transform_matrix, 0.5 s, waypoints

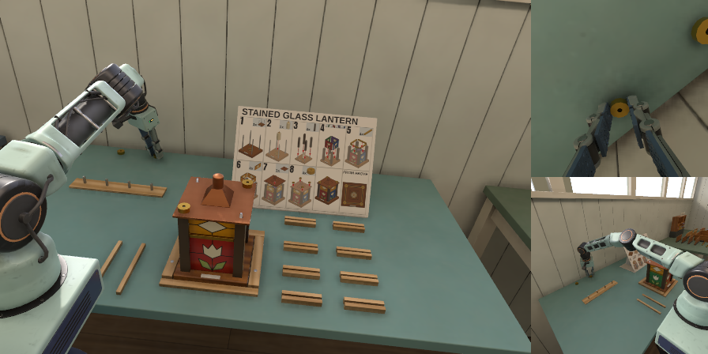R 775 26 27, 24 -15 -96, 53 85 0, 25. Base. Camera -375 -400 657, 86 2 -51, 7 -99 8
matrix: -0.811 0.533 0.240 0.775 0.513 0.846 -0.147 0.026 -0.281 0.004 -0.960 0.027; gripper: 0.025
base: 0.000 0.000 0.000

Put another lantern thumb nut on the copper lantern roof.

matrix: -0.821 0.516 0.243 0.772 0.496 0.856 -0.142 0.024 -0.281 0.003 -0.960 0.040; gripper: 0.000
